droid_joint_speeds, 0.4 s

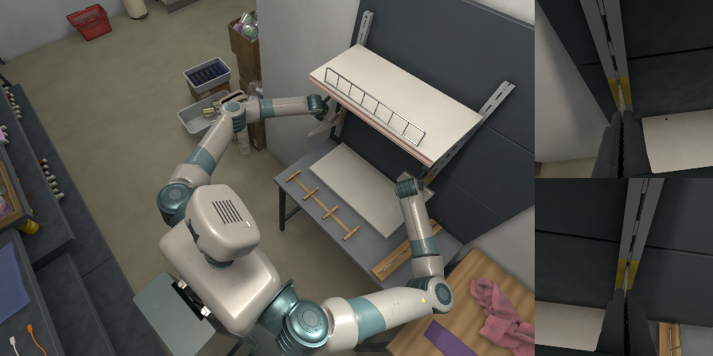R joints 64 34 -65 86 27 -69 -121, 864 -257 279, 74 -10 -66, -13 -99 0, 2. L joints 81 30 -88 66 59 -50 -140, 919 238 280, 65 -7 -76, -10 -99 0, 2. Torso joints 842. Base. Camera 15 -234 1343, 35 38 -86, 69 -72 -4

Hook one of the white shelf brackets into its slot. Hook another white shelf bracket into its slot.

[0.00, -0.01, 0.00, -0.03, 0.00, 0.02, -0.01, 0.87, -0.01, -0.02, 0.00, -0.04, 0.01, 0.01, -0.02, 0.86, 0.000, 0.000, 0.000, 0.000]
